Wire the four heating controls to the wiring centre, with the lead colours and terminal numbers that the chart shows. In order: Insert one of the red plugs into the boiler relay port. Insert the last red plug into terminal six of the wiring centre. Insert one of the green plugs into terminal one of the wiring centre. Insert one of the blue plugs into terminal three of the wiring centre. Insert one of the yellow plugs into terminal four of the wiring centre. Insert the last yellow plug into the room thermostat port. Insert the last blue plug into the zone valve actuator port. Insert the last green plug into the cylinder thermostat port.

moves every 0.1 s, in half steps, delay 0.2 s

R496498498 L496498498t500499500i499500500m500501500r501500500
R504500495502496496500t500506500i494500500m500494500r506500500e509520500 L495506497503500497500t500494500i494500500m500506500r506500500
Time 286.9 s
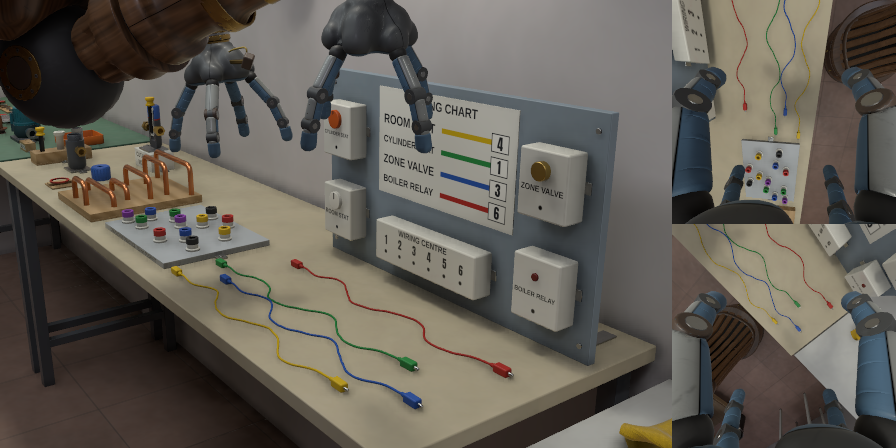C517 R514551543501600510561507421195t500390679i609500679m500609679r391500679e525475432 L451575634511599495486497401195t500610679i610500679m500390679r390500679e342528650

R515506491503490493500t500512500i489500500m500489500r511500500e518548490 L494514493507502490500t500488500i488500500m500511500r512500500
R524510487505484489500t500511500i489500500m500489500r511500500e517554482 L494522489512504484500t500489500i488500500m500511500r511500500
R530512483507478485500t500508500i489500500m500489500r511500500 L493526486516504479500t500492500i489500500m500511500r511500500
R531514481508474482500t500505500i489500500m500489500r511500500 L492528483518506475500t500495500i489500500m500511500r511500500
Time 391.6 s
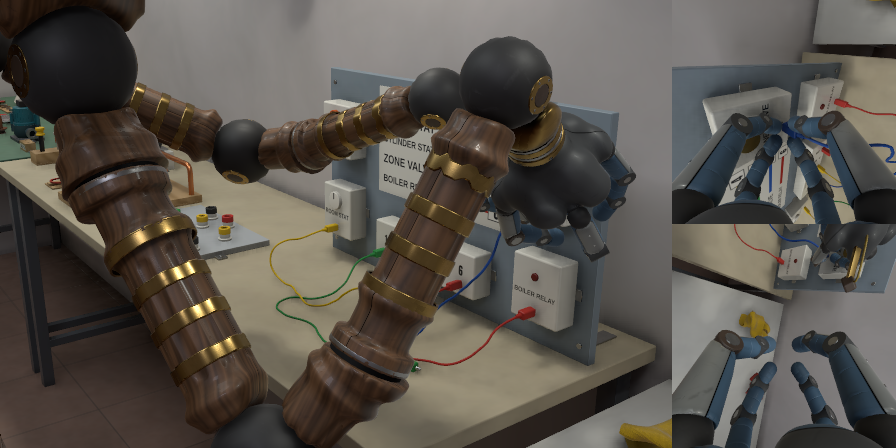C517 R571569478546566560584447493038t500471679i529500679m500528679r471500679e482608419 L577585559559565548510554416019t500522679i517500677m500483677r479499679e461571591

L499498502
hold
hold
hold
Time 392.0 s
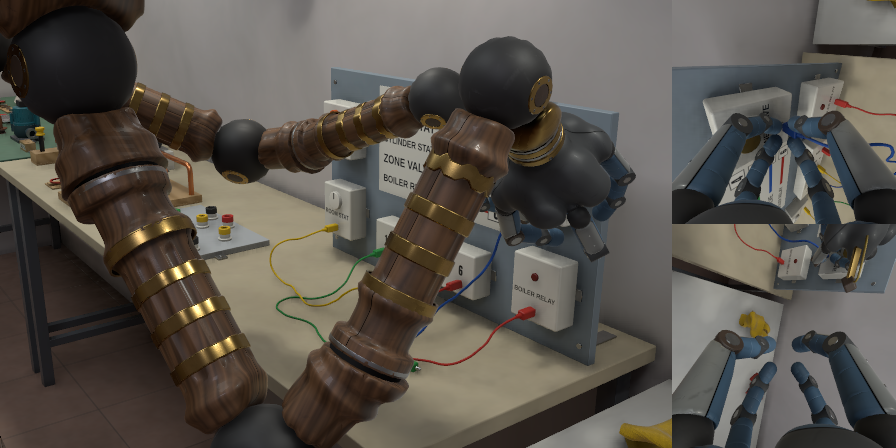C517 R571569479546566560584447493038t500471679i529500679m500528679r471500679e482608419 L577585559559565548510554416019t500522679i517500677m500483677r479500679e461571591

L498500504t500494497i497500499m500504499r507503497
L499500506t501487492i486500492m500514492r518503490
L501500507t501479487i475500484m500525484r530503481
L501500507t501477486i475500482m500524482r533504478
L503500508500502500500i479498484m502521484r533508477
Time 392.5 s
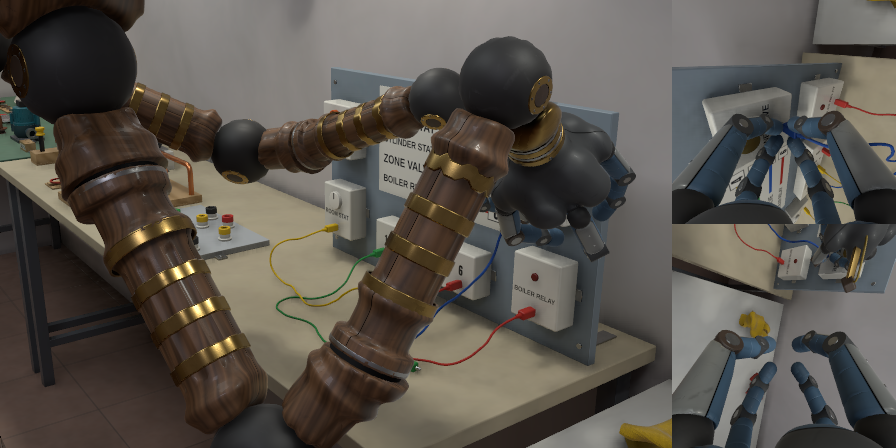C517 R571569479546566560584447493038t500471679i529500679m500528679r471500679e482608419 L578585560559565548510554416009t500519677i510501673m499490673r481497677e461571591

L505502509t501476484i478497482m503525480r536508473
L507504510t501474482i476497479m503527477r539509470
L508506512i475497479m503528477
L508506512
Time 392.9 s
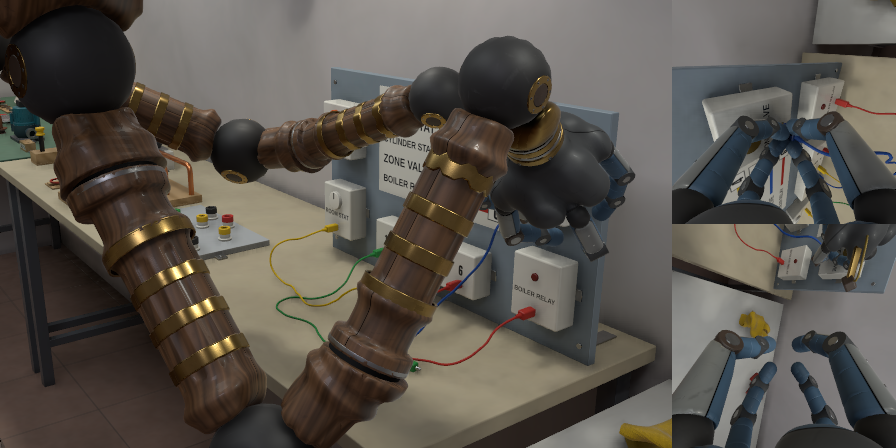C517 R570568478546566560584447493038t500471679i529500679m500528679r471500679e482608419 L578585560559565548509554416005t500517676i506503671m497492672r483496677e461571591

L509506513
L510508516m503528477r539510470
L512508517r540504469e504492502
L512508517e504492502
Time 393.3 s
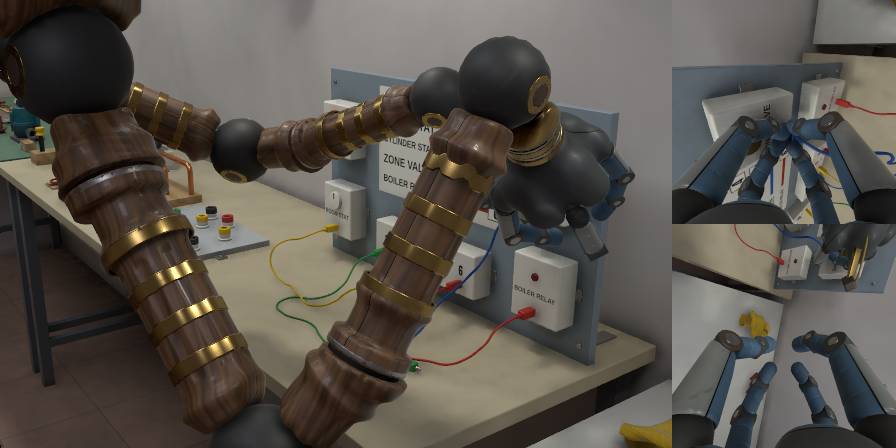C517 R570568478546566560584447493038t500471679i529500679m500528679r471500679e482608419 L578585560559565548509554416005t500517676i505504670m497493671r483496677e461571591

L512510517e504494502
L509508515e503498499
hold
hold
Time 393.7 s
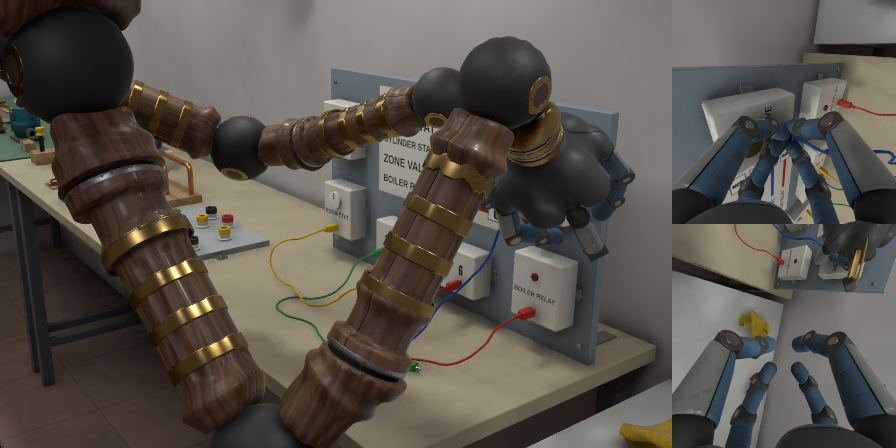C517 R571569478546566560584447493038t500471679i529500679m500528679r471500679e482608419 L579586561559565548509554416005t500517676i505504670m497493671r483495676e461570592

hold
L501504507t500486492i487498491m502515490r522503487
L496502500t500499500i499500500m500501500r501500500
L495500497t500501500i501500500m500499500r499500500
L495500497t500502500i501500500m500499500r499501500
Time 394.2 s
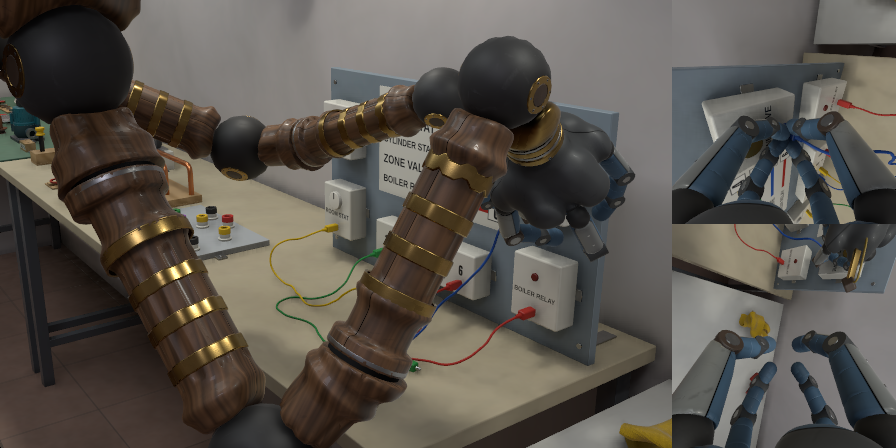C517 R571569479546566560584447493038t500471679i529500679m500528679r471500679e482608419 L579586561559565548509554416006t500518676i506504671m497492672r483495677e461571592

L489498495t500502499i502500499m500498499r499501499
L485496493t500502499i502500499m500498499r499501499
L480494491t500507500i512498503m501489503r493503500
L475492486t500508502i515497506m502486505r491505501
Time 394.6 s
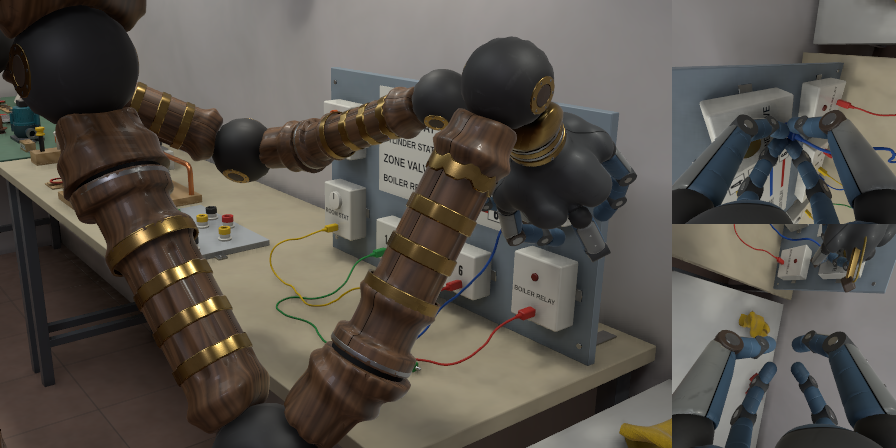C517 R571569479546566560584447494038t500471679i529500679m500528679r471500679e482608419 L578586560559565548509554416011t500521677i508504671m497490672r480494677e461572592

L461488480t500505502i515497506m502486505
L446486475500502500500i510498505m502491504r497503501e493510506
L430492479500514500500i506499503m501495503r499501501e477526531
L422502488500528500500t500501501i504499502m501497502e459546551
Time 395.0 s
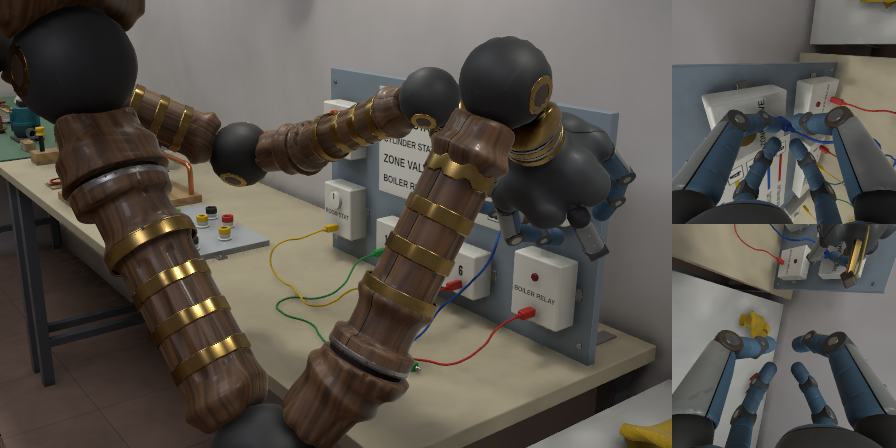C517 R571569479546566560584447493038t500471679i529500679m500528679r471500679e482608419 L572584556560565547508554416033t500528678i523501676m499476676r472499678e459574593

L422514497499534502500e446554559
L429522505501534503500e440552558
L439526509502536501500m500499500e436548558
L444528512500536500500e431548559
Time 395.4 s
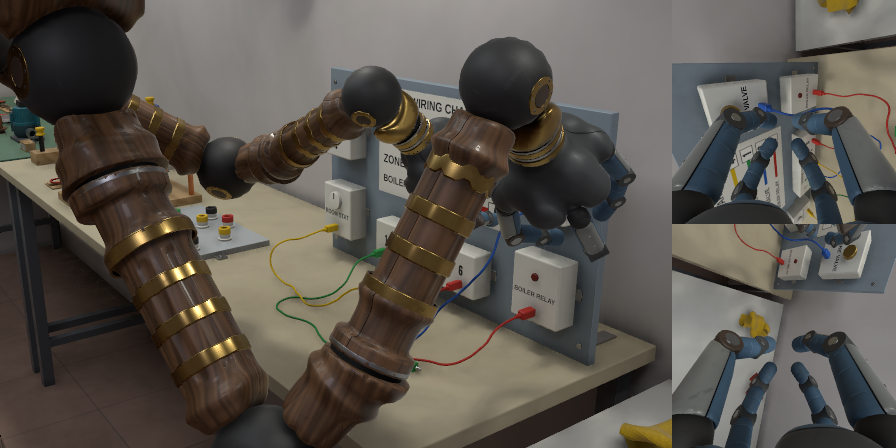C517 R571568479546566560584447494038t500471679i529500679m500528679r471500679e482608419 L556585553568565534491554416037t500529679i528500679m500472679r471500679e447585605

L448530513499536502500e428544555
L449532514499536502500e427540552
L453532516499536502500
L457532517499536502500
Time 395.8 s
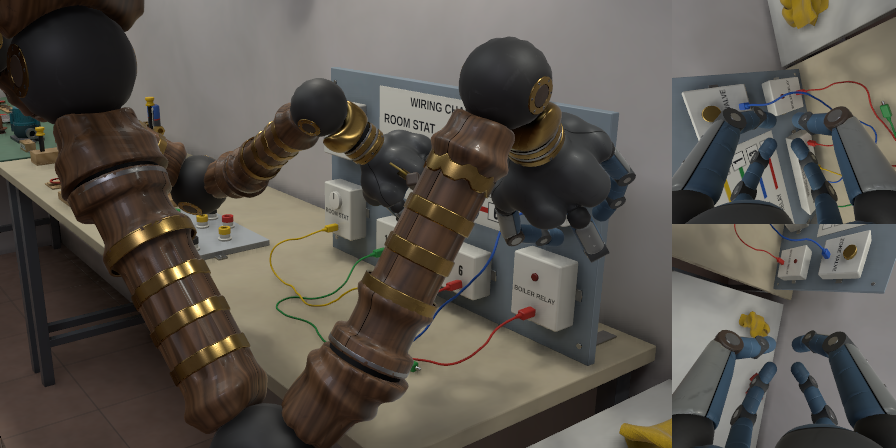C517 R571569479546566560584447493038t500471679i529500679m500528679r471500679e482608419 L545592555575565515469554422038t500529679i528500679m500471679r471500679e431595618

L459532517499536502500
L459534517500536500500e423520544
L460534519500536500500
L461536522499538502500
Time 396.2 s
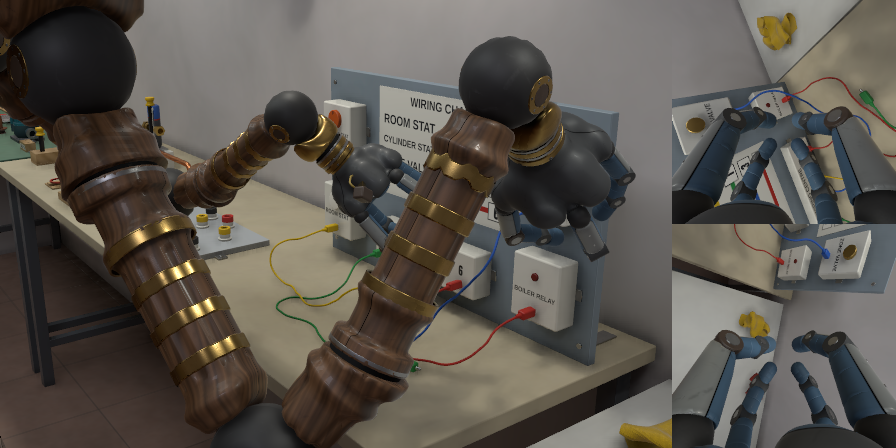C517 R571569479546566560584447493038t500471679i529500679m500528679r471500679e482608419 L536599558576565494449554433038t500529679i528500679m500471679r471500679e414602627

L462538520499538502500
L463540523499536502500
L463542523499536502500e443488547
L463544523499536502500e449480549
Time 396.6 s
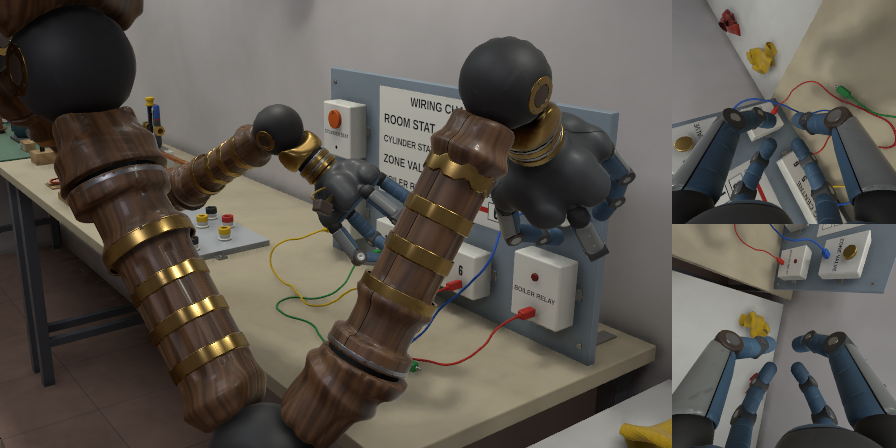C517 R571569479546566560584447493038t500471679i529500679m500528679r471500679e482608419 L528608561571565474432554450038t500529679i528500679m500471679r471500679e398604636

L464548525499536502500e456476543
L467550524499534502500e463476538
L470550522499528502500e472478531
L476548518499524502500
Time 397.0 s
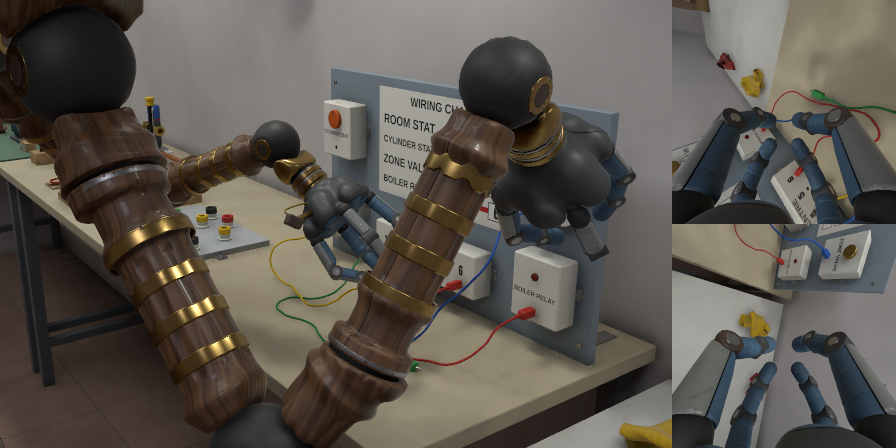C517 R571569479546566560584447493038t500471679i529500679m500528679r471500679e482608419 L520618565562565456422554470038t500529679i528500679m500471679r471500679e387600644

L483542514499516502500
L490534508502508501500
L494520504500504500500
hold
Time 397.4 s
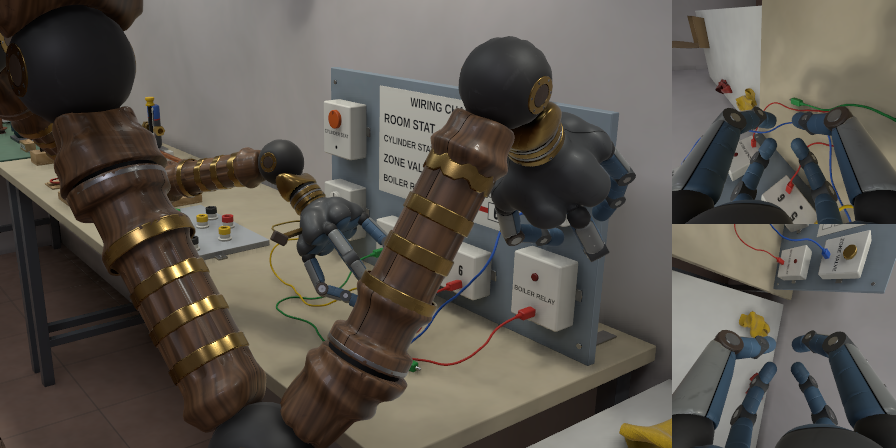C517 R571569479546566560584447493038t500471679i529500679m500528679r471500679e482608419 L516628568554565447418554481038t500529679i528500679m500471679r471500679e383599647

hold
hold
L510496483502500501500
L527494466505498504500
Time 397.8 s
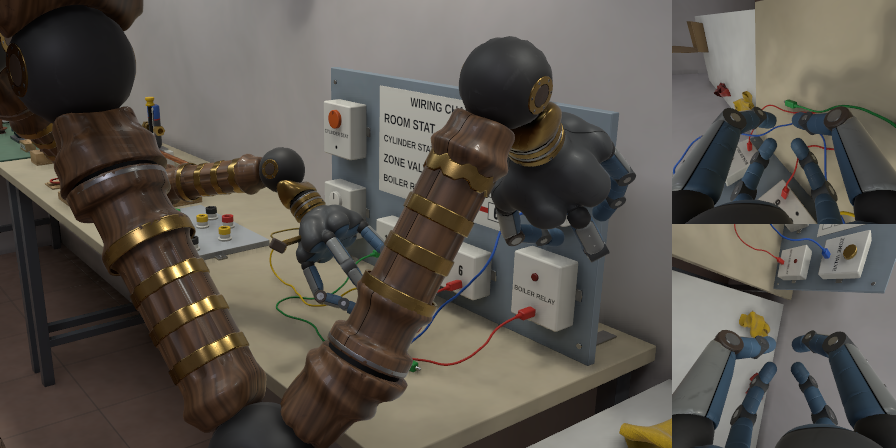C517 R571569479546566560584447493038t500471679i529500679m500528679r471500679e482608419 L515630568554565447417554482038t500529679i528500679m500471679r471500679e383599647

L541494449506498505500e579486486
L550496439507498508500e594482482
L555502433507498508500e599482471
L554510435508498506500e593484461
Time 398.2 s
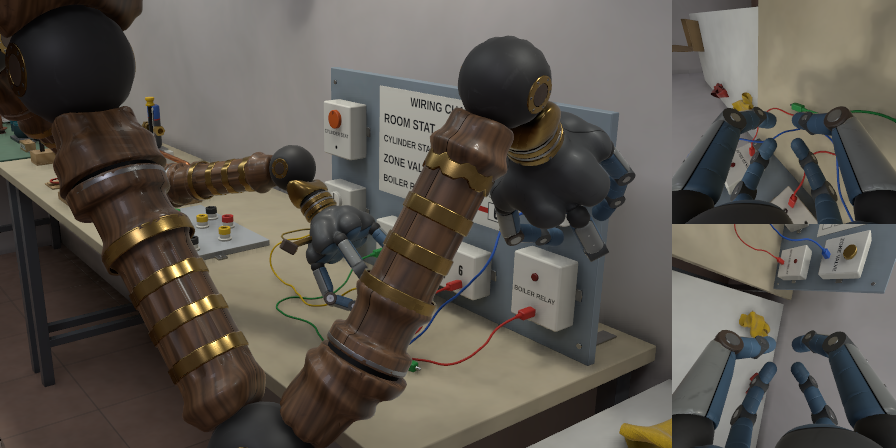C517 R571569479546566560584447493038t500471679i529500679m500528679r471500679e482608419 L522629560552569449416551484038t500529679i528500679m500471679r471500679e398596644

L546530444505498503500e569496459
L535550457502498501500e543510460
L520560476e515520467
L504558491e497520477
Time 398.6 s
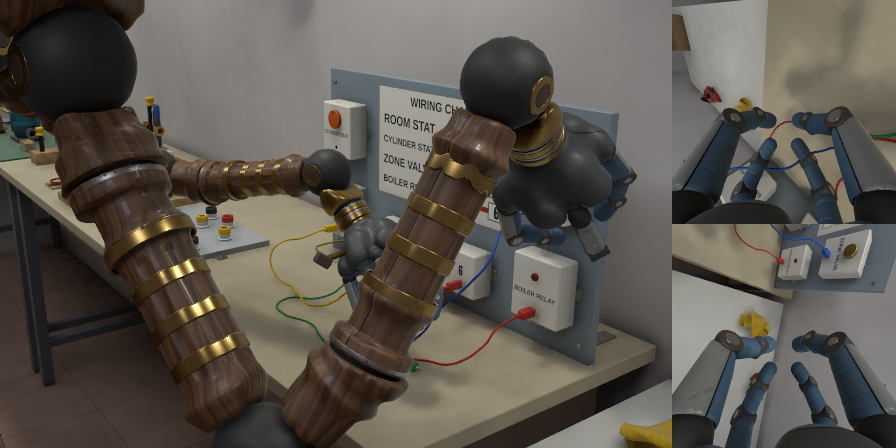C517 R571569478546566560585447493038t500471679i529500679m500528679r471500679e482608419 L534634546548574453413548485038t500529679i528500679m500471679r471500679e414595636

L497550501e491518487
L497538505
L499520511
L500504520
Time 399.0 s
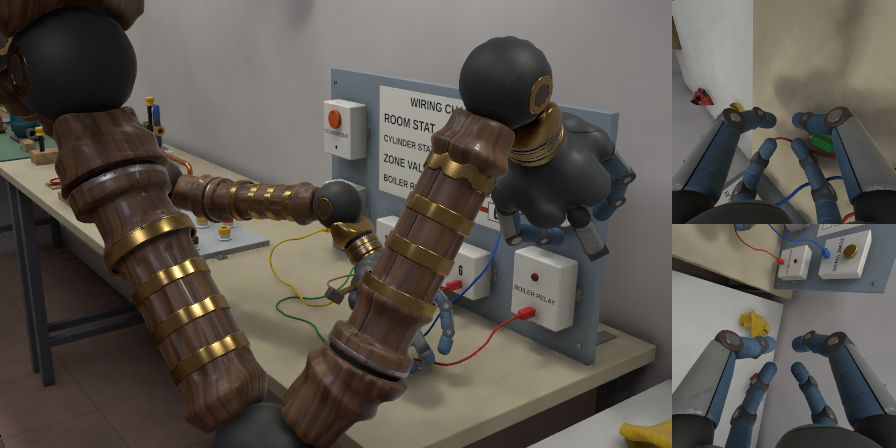C517 R571569479546566560584447493038t500471679i529500679m500528679r471500679e482608419 L536646544549574453413548485038t500529679i528500679m500471679r471500679e413599632

L491498524
L479498526
L473498525496500494500
L472498522493500490500
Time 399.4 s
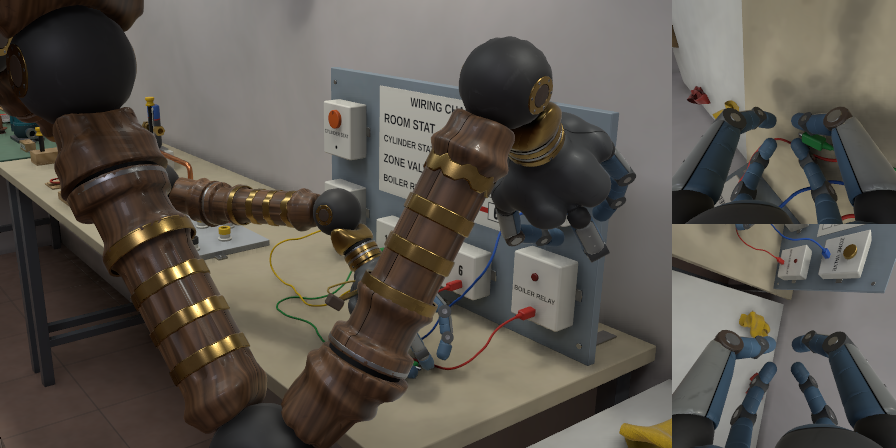C517 R571569478546566560584447493038t500471679i529500679m500528679r471500679e482608419 L535648548549574453414548485037t500528679i528500679m500471679r471500679e409599634

L476500520491500491500e454516510
L482500516491500491500e464510507
L488500508494500495500
hold
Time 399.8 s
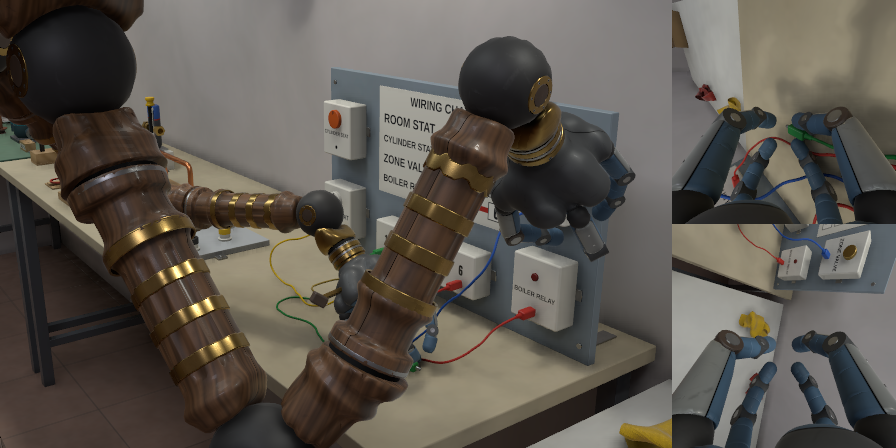C517 R571568479546566560584447493038t500471679i529500679m500528679r471500679e482608419 L530647553553568449417552482038t500528679i528500679m500471679r472499679e399603636

L497498501r499501500
Lr499502500
Lt500497500i497500500m500503500r502502500
L497500501499498497500t500495500i495500500m500505500r504501500
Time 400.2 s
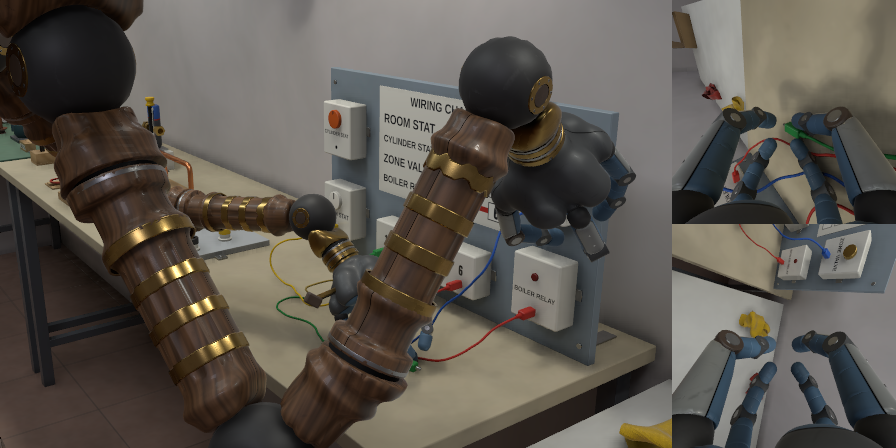C517 R571569478546566560584447493038t500471679i529500679m500528679r471500679e482608419 L530647553554566448417553481038t500529679i528500679m500471679r472499679e398603636

L497502503497498497500t500494500i495500500m500505500
L495502502t500495500i495500500m500505500r504500500
L497502503t500495500i495500500m500505500r504500501
L497502503r504501501
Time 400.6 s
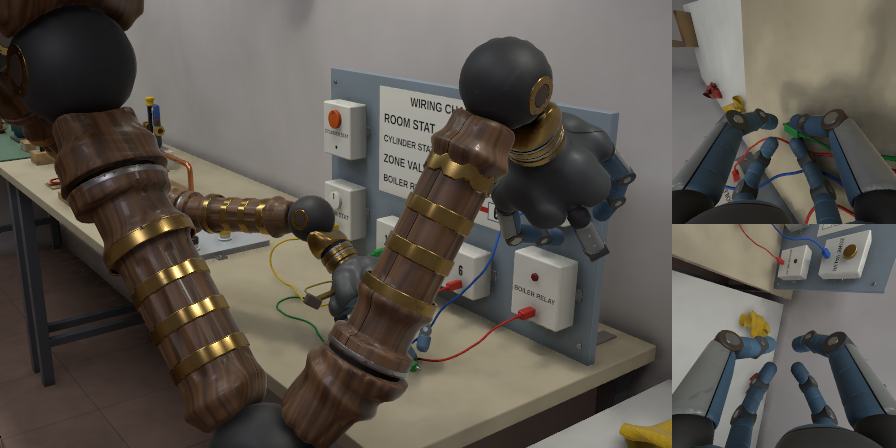C517 R571569479546566560584447493038t500471679i529500679m500528679r471500679e482608419 L530648554556565448418554480028t500523679i524500679m500476679r476499678e396605636

L495502502t500496498i496500498m500504498r503501498
L495502502t500495497i494500497m500505497r505502497
L497500501t500496498m500504498
L497492501t500496499i497500499m500503499
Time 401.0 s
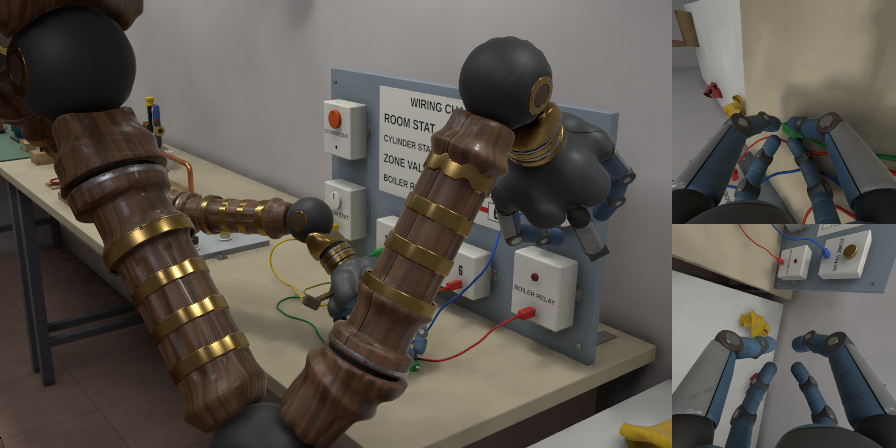C517 R571569479546566560584447493038t500471679i529500679m500528679r471500679e482608419 L529648554556565448418554480019t500520679i519500678m500481678r478497679e395605636

L497482501
L497470501
L497462501
L498462499
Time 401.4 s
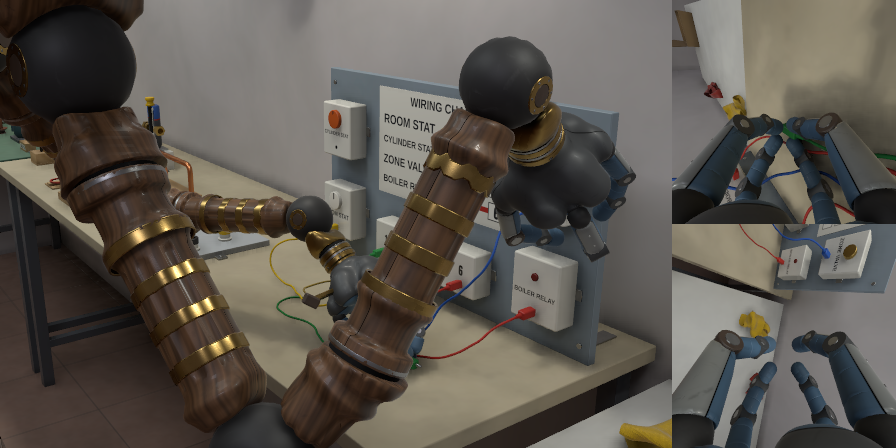C517 R571569479546566560584447493038t500471679i529500679m500528679r471500679e482608419 L529646554556565448418554480015t500519679i515500677m500484677r479497678e396604636

L498466499t500497499i501500501m500499501r504503499
L498478499t500498499r503503499
Lm500499501
Li501500501m500499501r503503499
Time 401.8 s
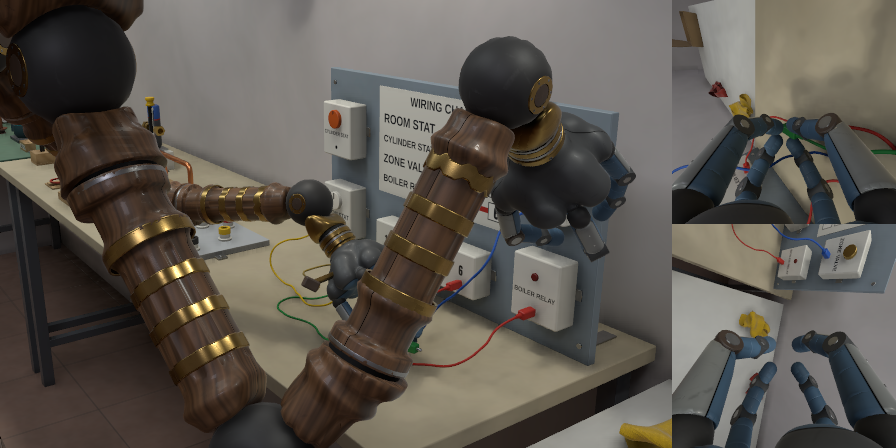C517 R571569479546566560584447493038t500471679i529500679m500528679r471500679e482608419 L529639554556565448418554480015t500519679i516500677m500484677r478497679e397603638

Lt500498499r502503499
L492498503i501500500m500499500
L477490511t500499499i501500500m500499500e485496513
L460482524e467496520
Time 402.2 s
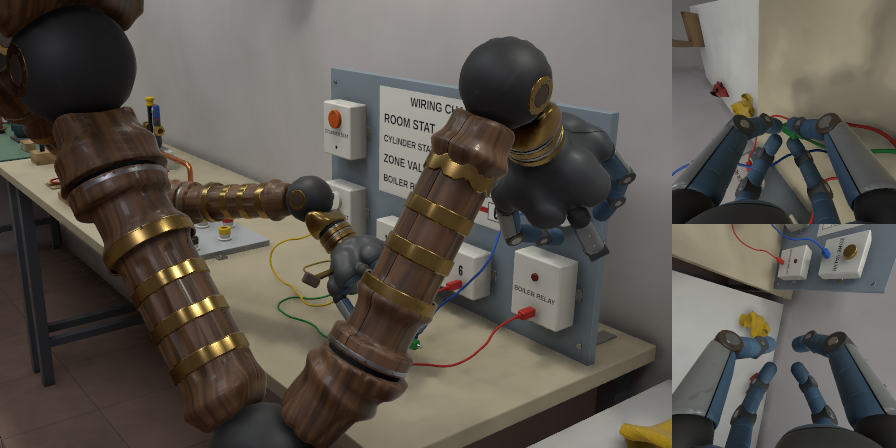C517 R571569479546566560584447493038t500471679i529500679m500528679r471500679e482608419 L529639554556565448418554480017t500519679i517500678m500483678r478497679e397603638

L444474540e447494529
L434468553t500498499e436488534
L430464565t500496498i498500499m500502499r504502498e431482541
L433462573500500500500r505501498e429478540
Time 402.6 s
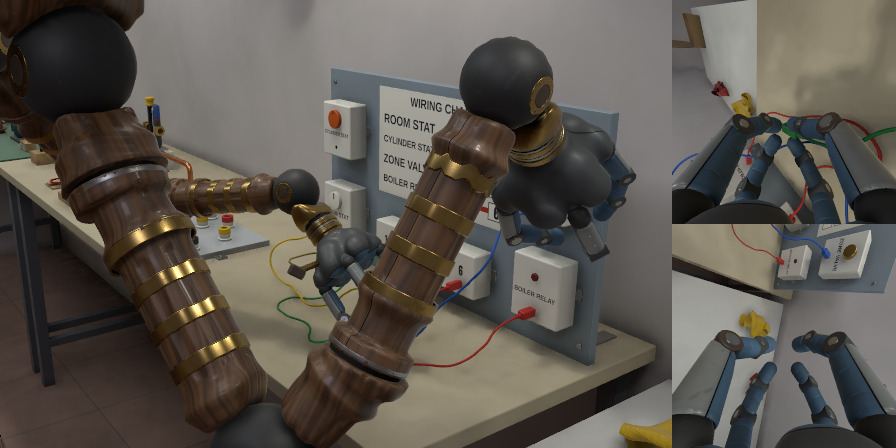C517 R571569479546566560584447493038t500471679i529500679m500528679r471500679e482608419 L520635561556565448419554479019t500520679i518500678m500482678r478498679e385602644

L434462575499492502500e422482530
L438460577499482502500i498500499m500502499r505502498e415490516
L441462576500474500500e411500503
L442460577500468500500
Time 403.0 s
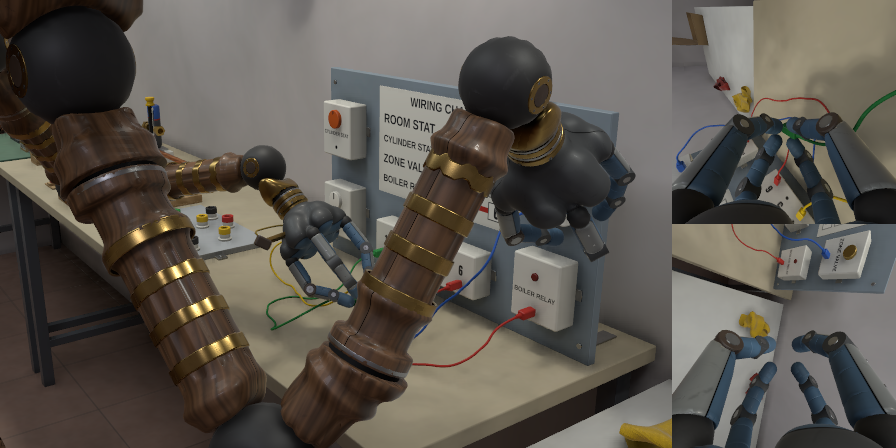C517 R571569479546566560584447493038t500471679i529500679m500528679r471500679e482608419 L506626576559564451420554475016t500519679i516500677m500483677r479497679e366599649

L446462574499464502500
L451464572500464500500
L457466570500464500500
L461466570500462500500
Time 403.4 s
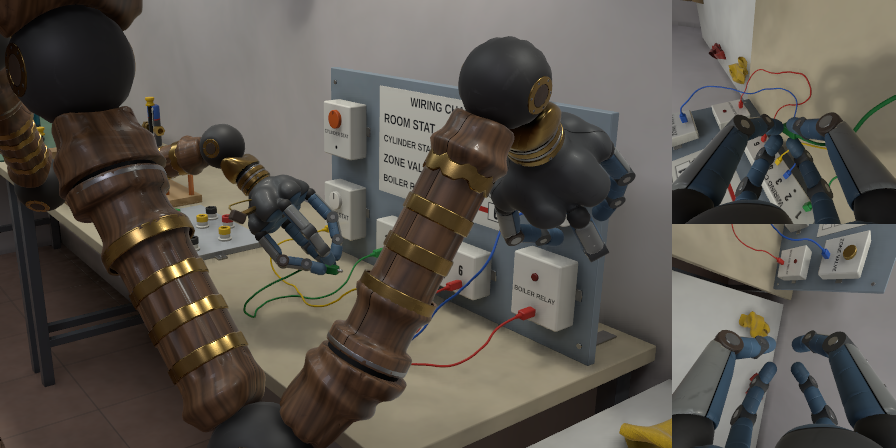C517 R571568479546566560584447493038t500471679i529500679m500528679r471500679e482608419 L494618593569564467428554456015t500519679i515500677m500485677r479497679e348601645

L465466567502462501500
L465468566502462501500
L469468567500462500500
L471468568500462500500e489512482
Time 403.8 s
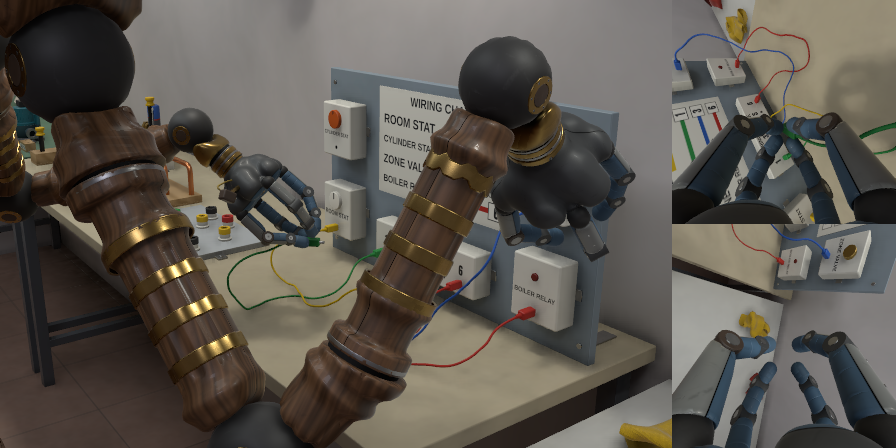C517 R571569479546566560584447493038t500471679i529500679m500528679r471500679e482608419 L486611609576564487443554438015t500519679i515500677m500485677r479497679e338605639

L473468567500462500500
L475468568500462500500
L480466572500462500500
L482464573502462501500
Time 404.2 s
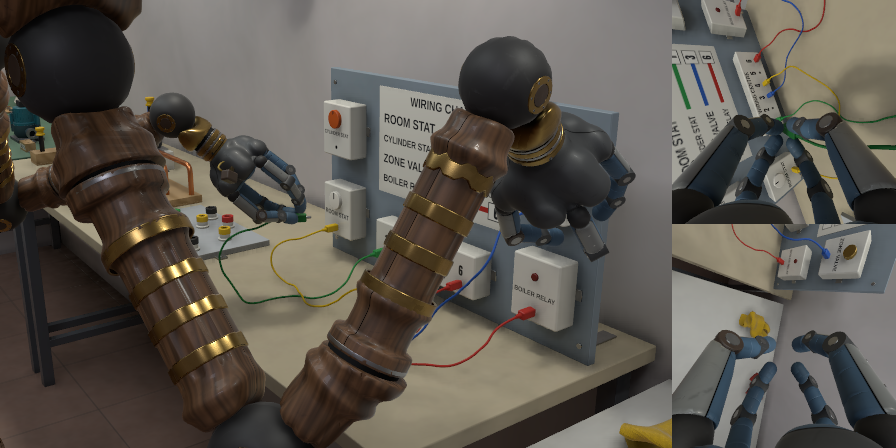C517 R571569479546566560584447493038t500471679i529500679m500528679r471500679e482608419 L481604624576564508462554425015t500519679i515500677m500485677r479497679e336608634

L486464577502462501500
L491464582501462498500e540500514
L500462586501462498500e547490526
L507460589502464501500e558480538
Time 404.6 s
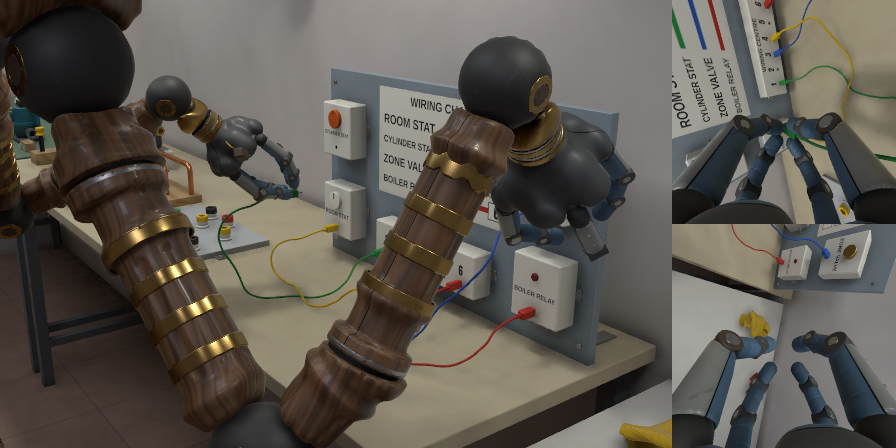C517 R571569479546566560584447493038t500471679i529500679m500528679r471500679e482608419 L477597641571564528484554417015t500519679i515500677m500485677r479497679e343610635

L521462589502468501500e563472545
L532464583501474498500e560466547
L537470568501484498500e551466543
L537478553e541468536
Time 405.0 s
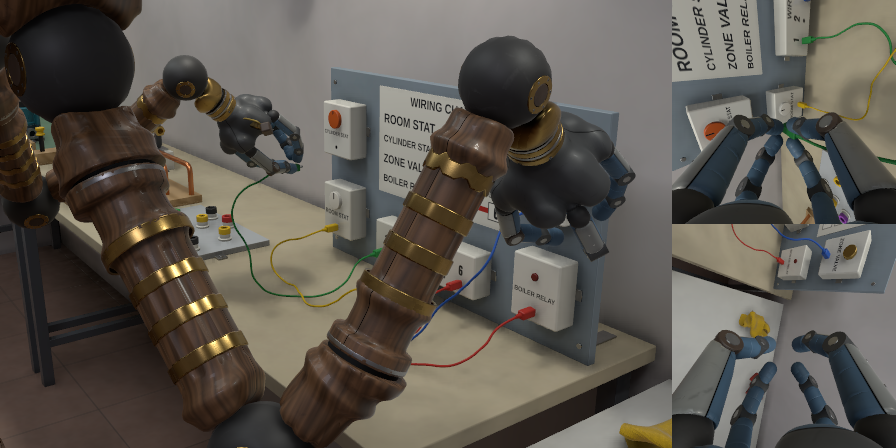C517 R571569479546566560584447493038t500471679i529500679m500528679r471500679e482608419 L480589661562565545505554416015t500519679i515500677m500485677r479497679e355604644

L536484536503498499500e529474527
L529488524e523482517
L515492511e514492509
L503496503t500498499r505504498e505500503
